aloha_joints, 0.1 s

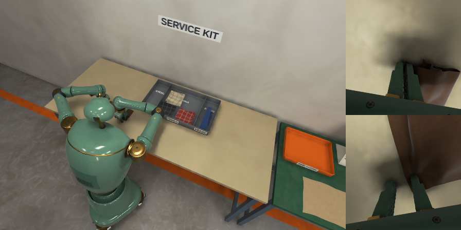R joints 112 5 -86 107 132 -115 -121, 415 44 13, 0 -1 -100, 99 -15 1, 27. L joints 110 58 -84 125 134 -118 8, 461 239 13, 0 1 -100, 99 -15 0, 4. Torso joints 150. Base. Camera -352 -580 1287, 60 17 -78, 36 -93 7
[1.912, 1.014, -1.462, 2.187, 2.334, -2.055, 0.144, 0.04, 1.947, 0.089, -1.501, 1.870, 2.306, -2.008, -2.113, 0.24, 0.150, 0.000, 0.000, 0.000]

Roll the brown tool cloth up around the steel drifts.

[1.907, 1.021, -1.462, 2.197, 2.327, -2.050, 0.144, 0.00, 1.949, 0.082, -1.503, 1.876, 2.310, -2.002, -2.103, 0.24, 0.150, 0.000, 0.000, 0.000]
